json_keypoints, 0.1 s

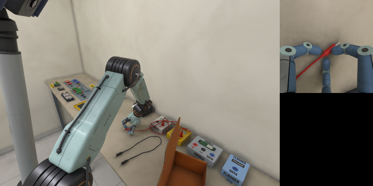R 409 300 6, -24 34 -91, 47 86 20, 25, tips 0 -20 133, 18 10 132, -18 10 132. Base. Camera -26 -288 629, 61 67 -43, 74 -67 1
{"arm": {"points": [437.3, 259.3, 114.7, 398.4, 280.9, 1.0, 419.6, 319.7, 10.1], "thumb": [0.0, -20.5, 132.7], "index": [17.9, 10.4, 132.4], "middle": [-17.6, 10.3, 132.2]}, "base": [0.0, 0.0, 0.000]}

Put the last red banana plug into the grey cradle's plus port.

{"arm": {"points": [436.4, 258.5, 112.2, 399.3, 283.2, -0.8, 417.1, 315.8, 6.8], "thumb": [0.0, -16.5, 131.2], "index": [13.3, 7.4, 130.4], "middle": [-13.1, 7.8, 130.2]}, "base": [0.0, 0.2, 0.000]}
